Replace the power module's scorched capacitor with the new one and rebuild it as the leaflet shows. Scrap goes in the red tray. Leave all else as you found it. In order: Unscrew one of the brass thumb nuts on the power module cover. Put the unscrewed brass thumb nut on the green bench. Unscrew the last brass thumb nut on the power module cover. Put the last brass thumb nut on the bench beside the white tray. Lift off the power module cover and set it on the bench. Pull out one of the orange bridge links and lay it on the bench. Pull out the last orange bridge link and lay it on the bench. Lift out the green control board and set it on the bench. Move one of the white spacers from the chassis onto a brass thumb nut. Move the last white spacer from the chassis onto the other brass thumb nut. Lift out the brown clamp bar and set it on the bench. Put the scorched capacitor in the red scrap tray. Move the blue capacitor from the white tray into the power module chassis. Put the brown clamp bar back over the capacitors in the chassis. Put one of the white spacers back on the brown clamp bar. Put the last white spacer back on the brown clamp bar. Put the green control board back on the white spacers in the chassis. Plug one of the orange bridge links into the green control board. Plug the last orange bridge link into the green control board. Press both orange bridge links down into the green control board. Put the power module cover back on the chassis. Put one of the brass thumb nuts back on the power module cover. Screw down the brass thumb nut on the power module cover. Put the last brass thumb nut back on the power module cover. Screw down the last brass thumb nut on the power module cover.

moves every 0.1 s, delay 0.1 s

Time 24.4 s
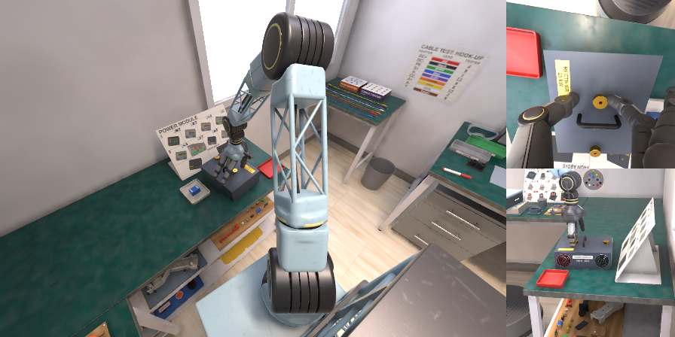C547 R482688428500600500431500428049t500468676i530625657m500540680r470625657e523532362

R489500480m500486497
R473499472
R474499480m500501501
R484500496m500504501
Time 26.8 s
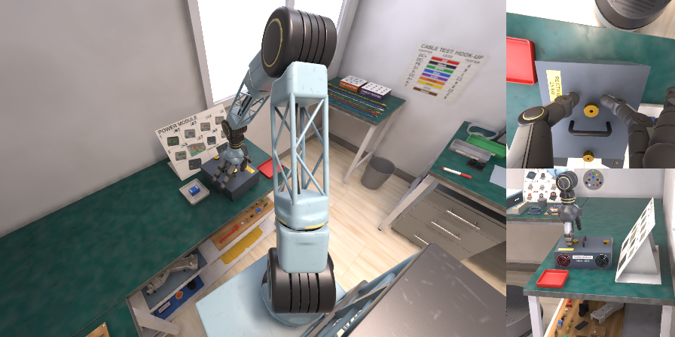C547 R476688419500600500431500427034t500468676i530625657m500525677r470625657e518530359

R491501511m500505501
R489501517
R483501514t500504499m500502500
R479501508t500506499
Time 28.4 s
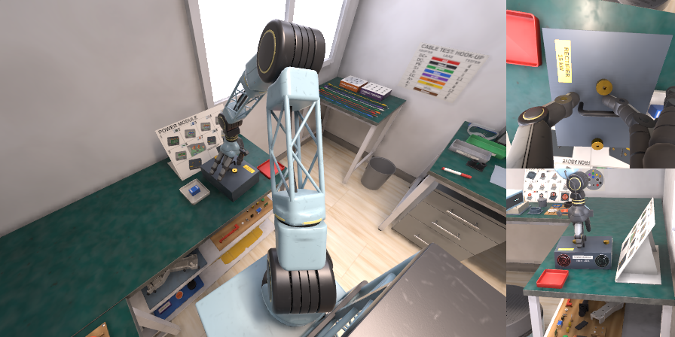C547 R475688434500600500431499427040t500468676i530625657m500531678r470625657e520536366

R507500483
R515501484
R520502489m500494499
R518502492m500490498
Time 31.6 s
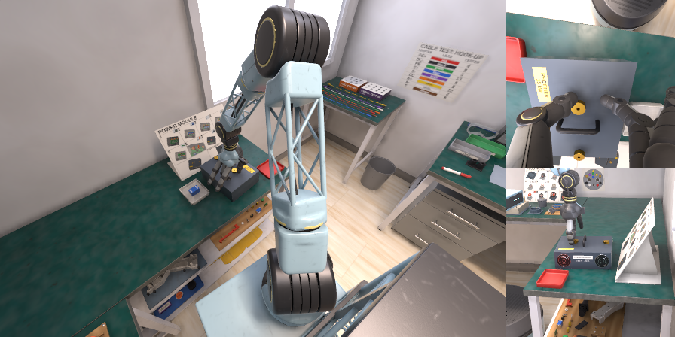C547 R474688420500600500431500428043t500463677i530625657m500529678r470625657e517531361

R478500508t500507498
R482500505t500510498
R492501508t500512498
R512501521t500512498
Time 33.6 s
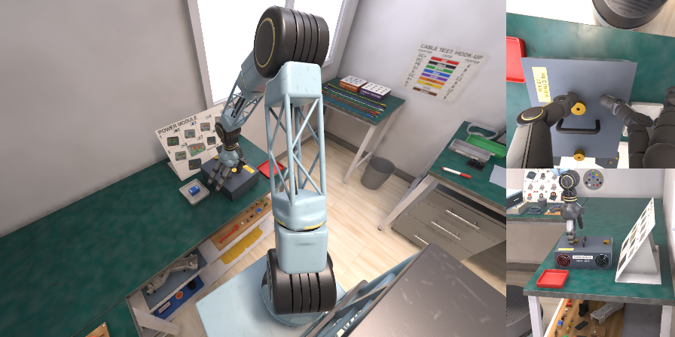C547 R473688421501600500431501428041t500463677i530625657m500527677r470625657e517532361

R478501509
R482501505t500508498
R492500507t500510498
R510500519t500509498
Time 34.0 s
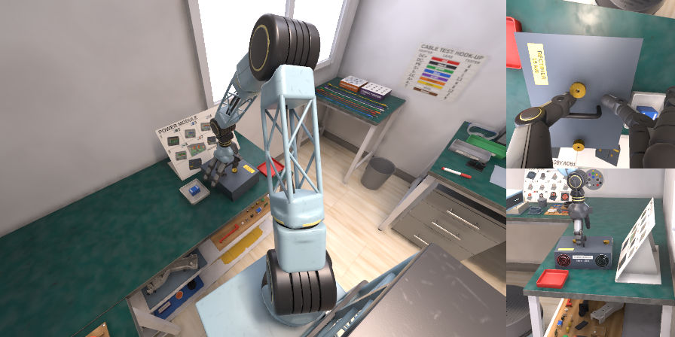C547 R467688425501600500431500427042t500465676i530625657m500530678r470625657e515534364

R524500528t500504500
R523500517t500499501
R514500500t500497501
R509499489t500497501
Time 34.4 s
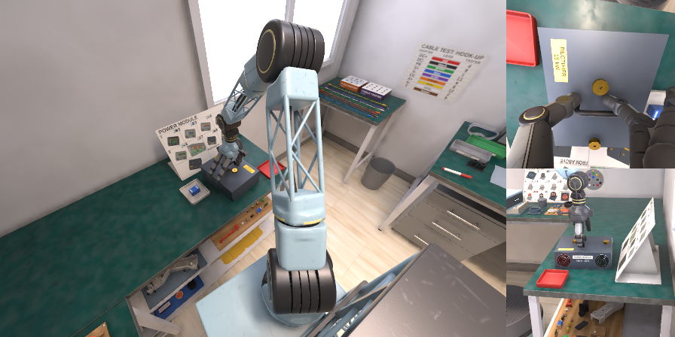C547 R474688432500600499431499427037t500470675i530625657m500531678r470625657e519536366

R509500487
R513500488
R515500490t500499500
R513500490m500494499
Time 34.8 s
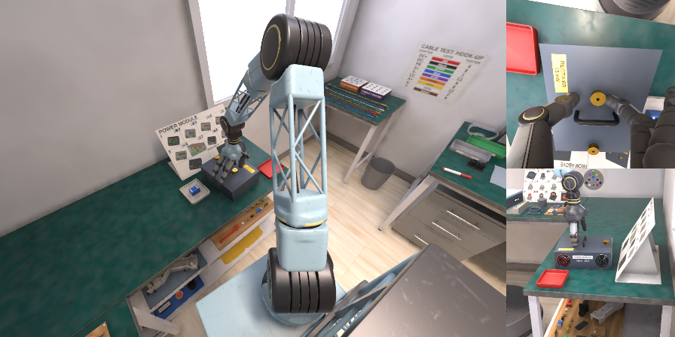C547 R479688427500600500431500427044t500468676i530625657m500536679r470625657e522533363

R509500489m500493499
R504499492m500494499
Rm500499500
Rm500501500
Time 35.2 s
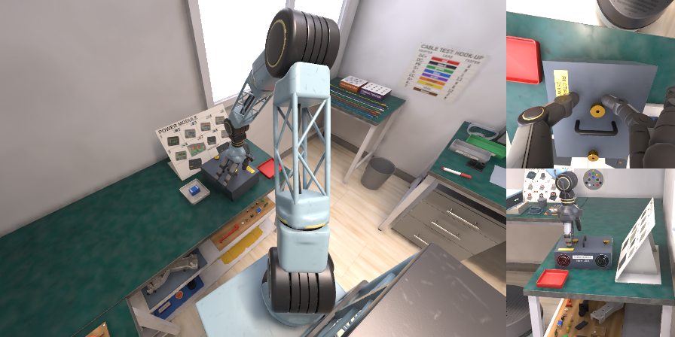C547 R482688424500600500431500427039t500468676i530625657m500529678r470625657e523531361

hold
R498500498e494498498
R488501486e488495493
R478501475e485494490
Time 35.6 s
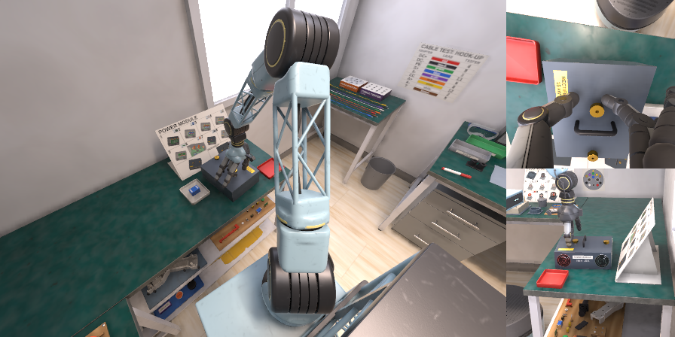C547 R481688423500600500431500427039t500467676i530625657m500530678r470625657e520530360

R479500483e487497494
R486500499e492501502
R492500513500500500500e497506508
R491500519
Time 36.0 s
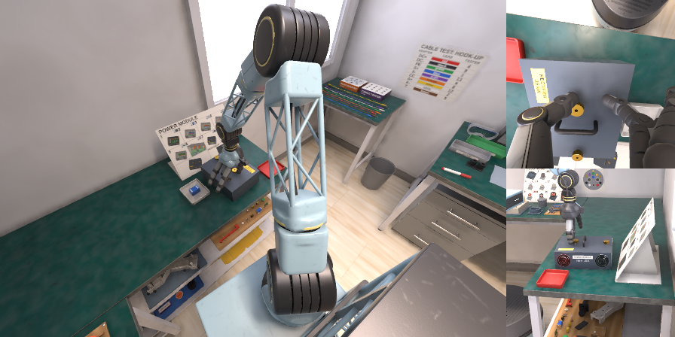C547 R474688418500600500431500428042t500465676i530625657m500530678r470625657e517529358

R484501516t500505499
R479500510t500507499
R482500506t500509498
R492501507t500510498
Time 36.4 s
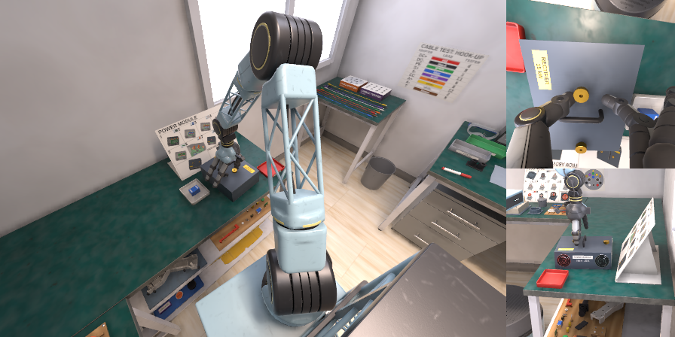C547 R469688424500600500431500428046t500461677i530625657m500530678r470625657e515533362

R512500520t500509498
R527498529t500504499
R525499518t500499500
R514500499t500497501
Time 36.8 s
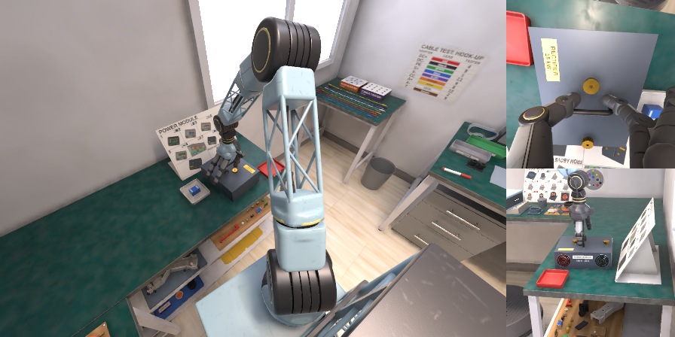C547 R474688433500600500431500427036t500471675i530625657m500530678r470625657e518535366

R506499487
R509500485
R513501489
R515501492t500499500m500496499
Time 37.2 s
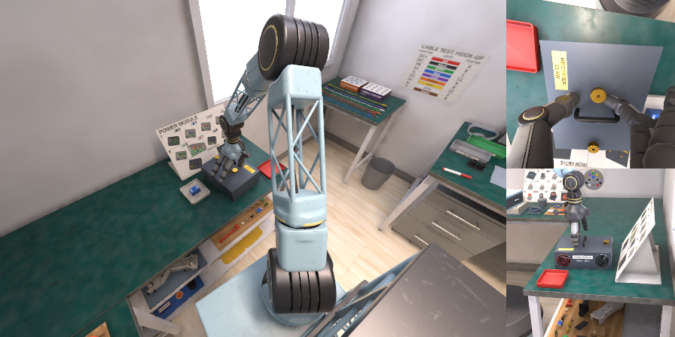C547 R477688428500600500431500427043t500468676i530625657m500535679r470625657e520533363

R515500494m500494499
R512500492m500492498
R494500480m500492499
R477501469m500497499
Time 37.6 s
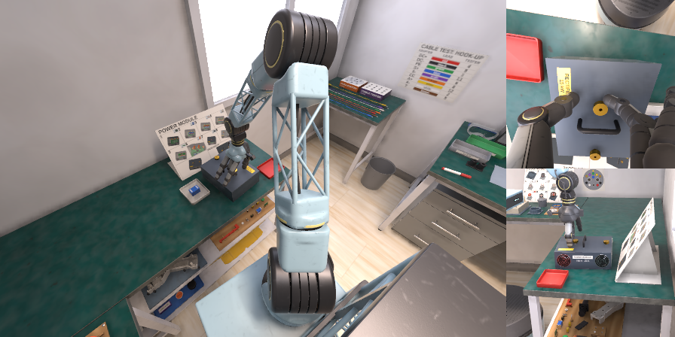C547 R482688425500600500431500427040t500468676i530625657m500531678r470625657e522531361

R475500479m500501500
R483500498
R491500514m500502501
R491500519
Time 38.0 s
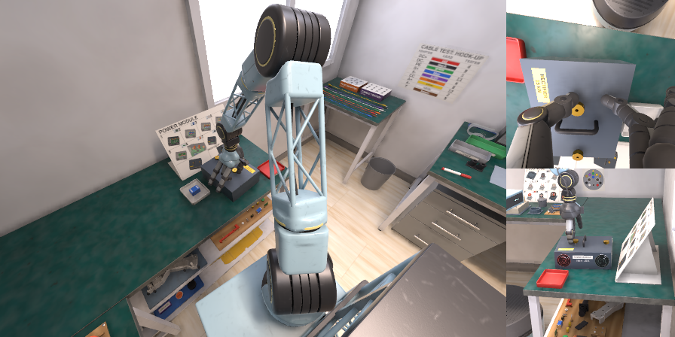C547 R474688418501600500431501428041t500465676i530625657m500529677r470625657e517530359

R492500514
R496500506t500506499
R503499506498499503500t500507499
R508499510496500504500t500507499
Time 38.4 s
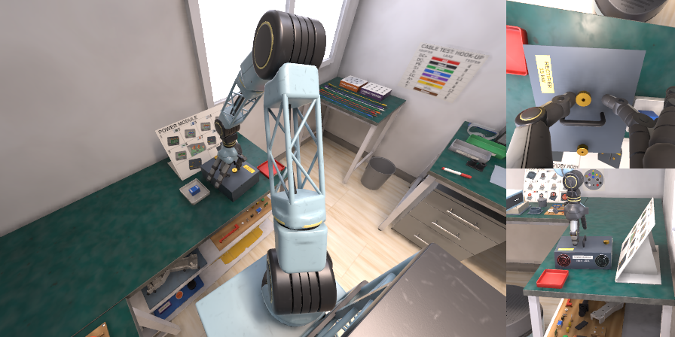C547 R472688423500600500431500427044t500463676i530625657m500530678r470625657e518532362

R508500509497500503500t500507499
Rt500501500
hold
Rt500498500
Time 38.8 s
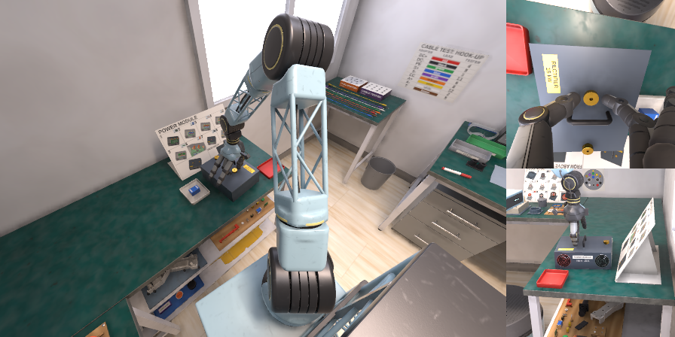C547 R475688426497600496431495427037t500470676i530625657m500530678r470625657e522534364

Rt500498500
hold
Rt500504500m500496500
Rt500508500m500493500
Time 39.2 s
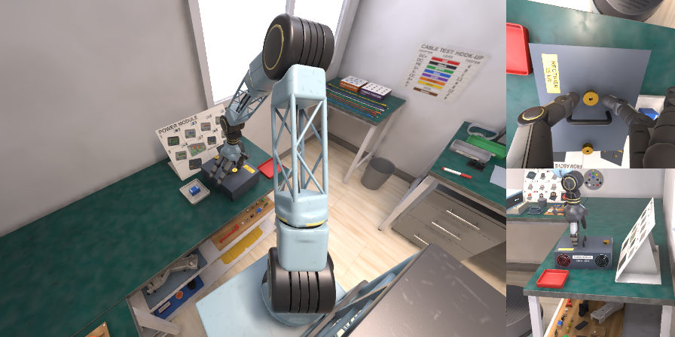C547 R475688426497600497431495427038t500468676i530625657m500530678r470625657e522534364

Rt500511500m500490500
Rt500504500m500496500
Rt500503499i500498502m500494498r500498502
Rt500505498i500493506m500489496r500493506
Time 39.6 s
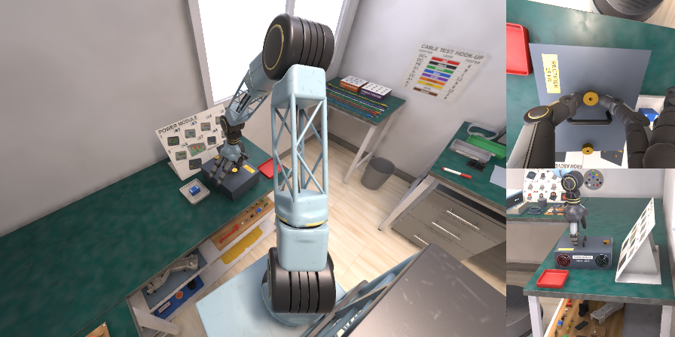C547 R475688426497600497431495427025t500475676i530625657m500523679r470625657e522534364

Rt500509497m500485495
Ri500492506r500492506
Rt500509497i500492506r500492506
Ri500492506r500492506
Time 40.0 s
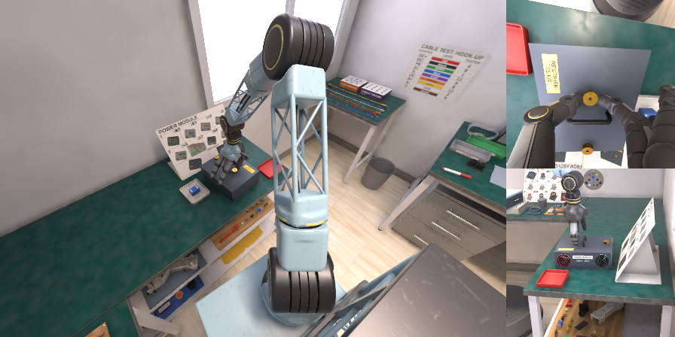C547 R475688426497600497431495427022t500476675i530617663m500521678r470617663e522534364

Ri500492505r500492505
Ri500492505r500492505
Ri500492505m500486495r500492505
R500500500500496500500i500492505r500492505
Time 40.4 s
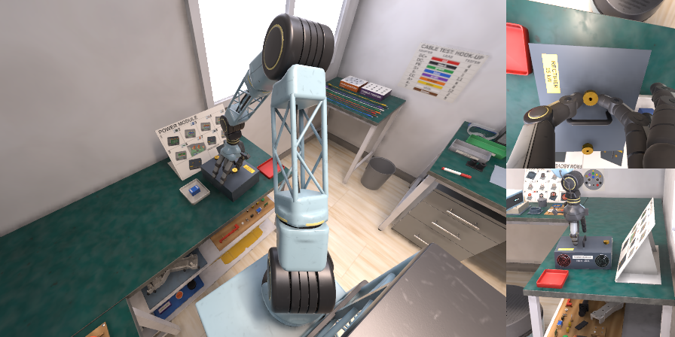C547 R475688426497600497431495427021t500476675i530606671m500521678r470606671e522534364

R500500500500490500500i500492505r500492505
R500499500500489500500
R500498500
R500497499
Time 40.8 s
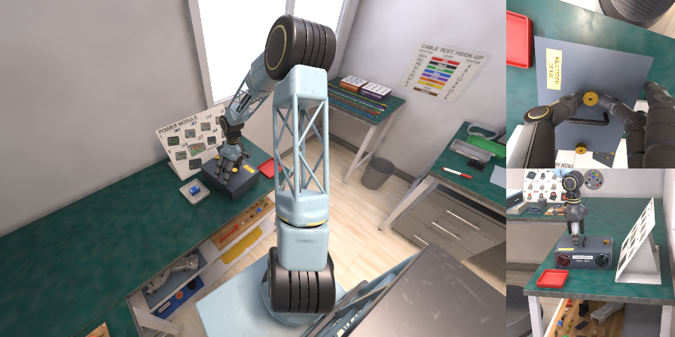C547 R475688426497600496441495420021t500477675i530598675m500521678r470598675e523534365

R500495499i500500499r500500499
R500493499
R500492500
R499493500i500497501r500497501
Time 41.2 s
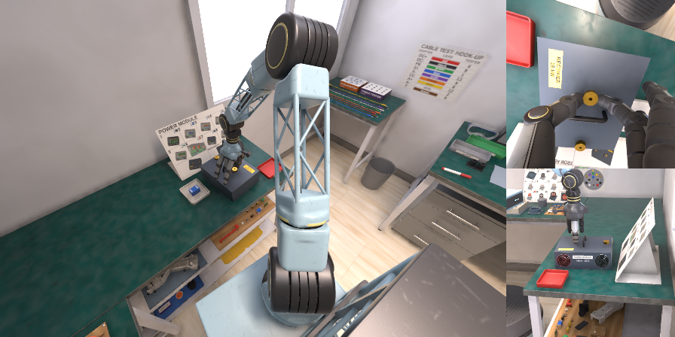C547 R475685426497600496441495420021t500477675i530598675m500521678r470598675e524533363

hold
hold
hold
hold
R497496492
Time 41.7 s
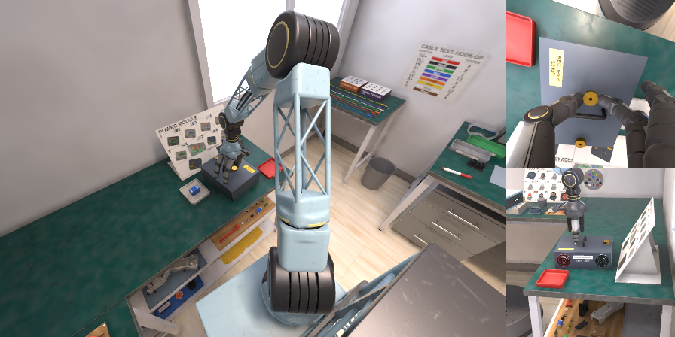C547 R474684426497600496440495420021t500477675i530595676m500521678r470595676e524533363

R492493482
R484493468500501500500
R478496458499503500500
R476499452499503500500
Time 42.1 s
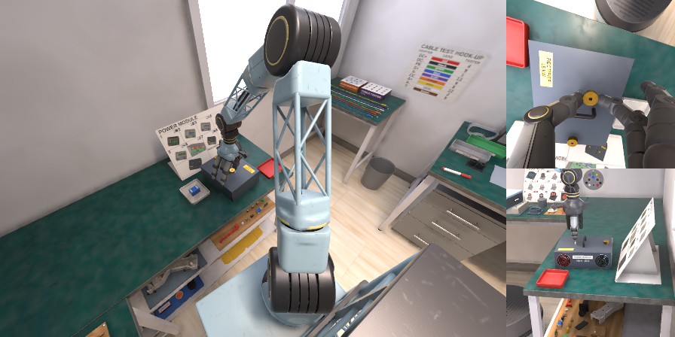C547 R471682418497600496440495420021t500477675i530595676m500521678r470595676e522529358

R476501451500503499500
R476505450499503499500
R475510450499502500500
R476517453499502500500
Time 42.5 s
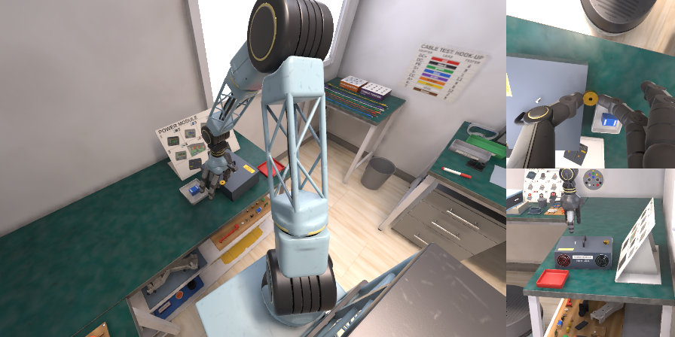C547 R459684395498600496436495423021t500477675i530595676m500521678r470595676e512523348

R476524456499503500500
R479534465499503500500
R485540475499502500500
R492539484499502500500
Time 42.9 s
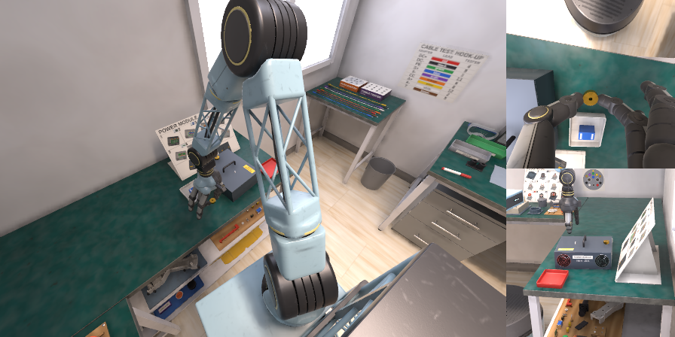C547 R450696378498600495433495426021t500477675i530595676m500521678r470595676e499528351

R497533492
R500524497
R501516500
R500508500
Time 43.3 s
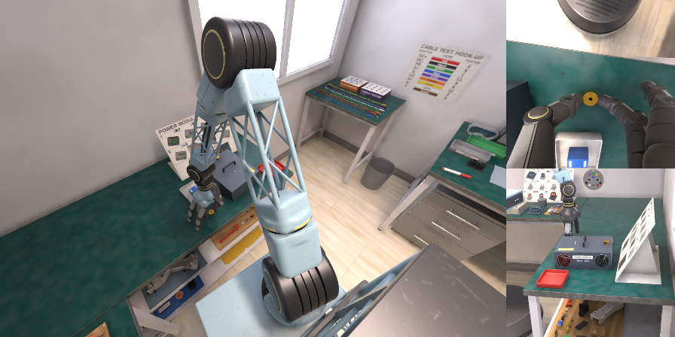C547 R449708375498600495432495427021t500477675i530595676m500521678r470595676e492533356

hold
hold
Rt500506498m500490497
Rt500502499m500496499
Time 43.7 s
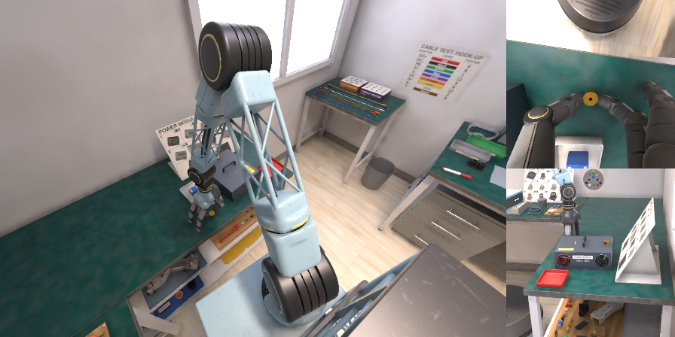C547 R449710375498600495432495427021t500477675i530595676m500521678r470595676e491535357

Rt500499500m500501500
hold
Rt500499500
Rt500498500m500500499
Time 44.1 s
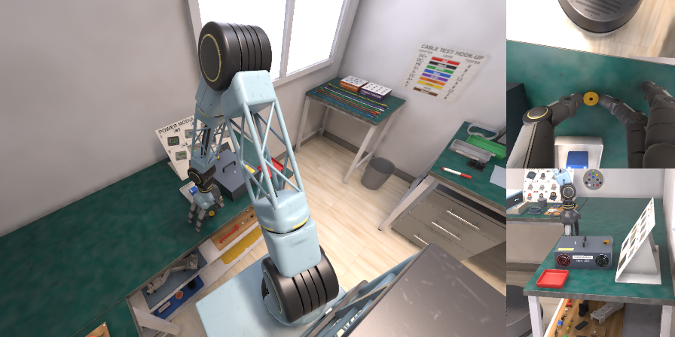C547 R449710375498600495432495427024t500476675i530595676m500524678r470595676e491534357

Rt500496500m500502499
Rt500492501i500510495m500506500r500510495
Rt500490501i500519489r500519489
Rt500490501i500520488r500520488
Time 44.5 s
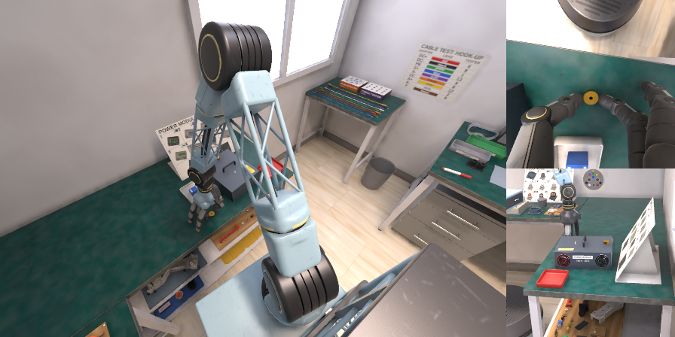C547 R449710375498600495432495427030t500473675i530600674m500527678r470600674e491535357

Rt500491501i500518487r500518487
Rt500492501i500513491r500513491
hold
Rt500495502i500505497r500505497
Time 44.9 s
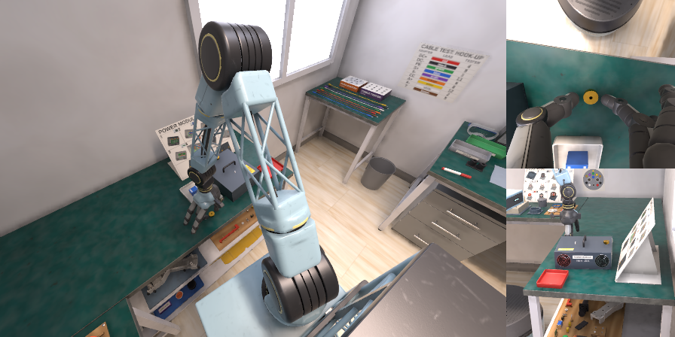C547 R449710375498600495432495427040t500466675i530622659m500529678r470622659e491534357

hold
R501499500t500497501m500499500
R500491501t500500501m500501500
R499480502i500501499r500501499
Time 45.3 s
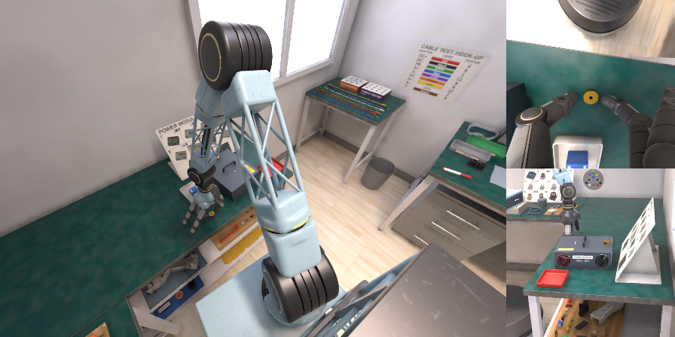C547 R449709375498600495432495427042t500464676i530624658m500529678r470624658e492533356

R499467505501500500500t500503500
R500459510
R500456520i500502498r500502498
R501459532500501500500
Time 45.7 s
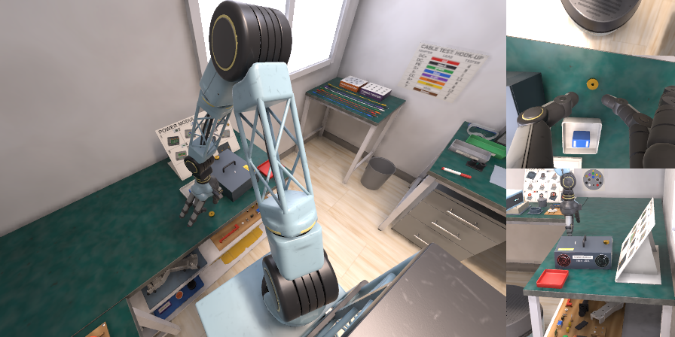C547 R449695378498600496432496427041t500466676i530623658m500530678r470623658e498527350

R501466541500500499500e515494495
R500473547501500499500
R499481551
R499487553
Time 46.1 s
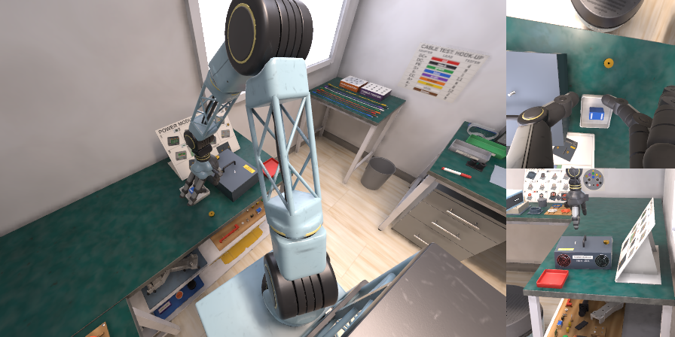C547 R448680399498600497432497427040t500467676i530623659m500530678r470623659e507524349

R500491554501500499500
R500493554
R501496554502500499500
R502498552
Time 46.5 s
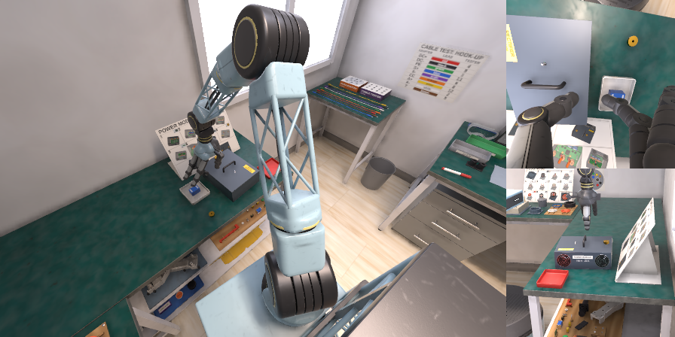C547 R448677422500600498432498427040t500467676i530623659m500530678r470623659e507531359

R501500547
R501501541502500500500
R502503532
R501503524
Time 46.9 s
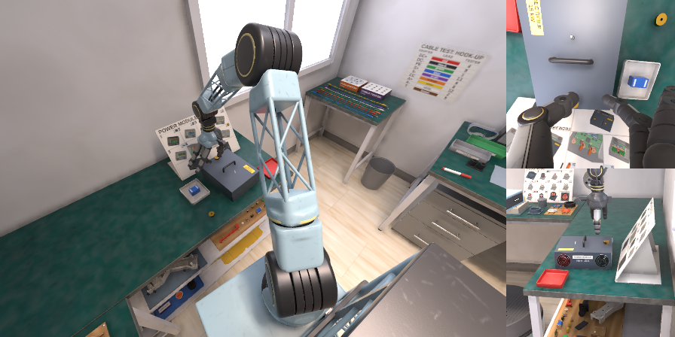C547 R449677438500600499432499427040t500467676i530623659m500530678r470623659e507537366

R501502513
hold
hold
hold
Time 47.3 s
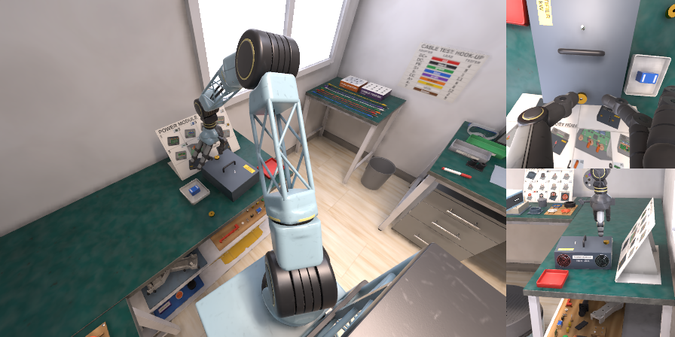C547 R449678443500600500432500427040t500467676i530623659m500530678r470623659e507540369

R499511499
R498522497
R499525497
R499520499501501500500
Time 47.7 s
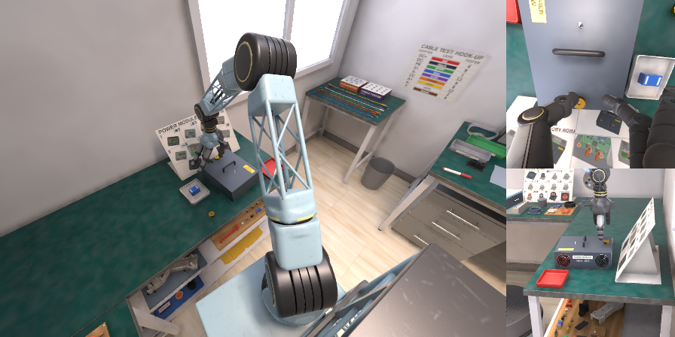C547 R449684442500600500432500427040t500467676i530623659m500530678r470623659e506542371

R497511502
R492504506
R492500513
R490500519
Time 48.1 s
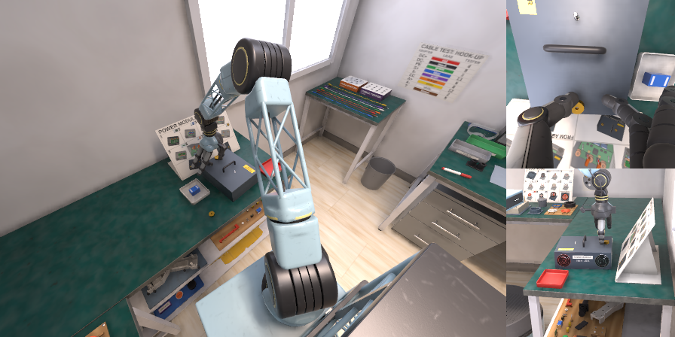C547 R447688444501600500430501428042t500465677i530623659m500530678r470623659e503546374

R482501517t500503499
R477500509t500505499
R480499506t500507498
R490500509500499500500t500510498
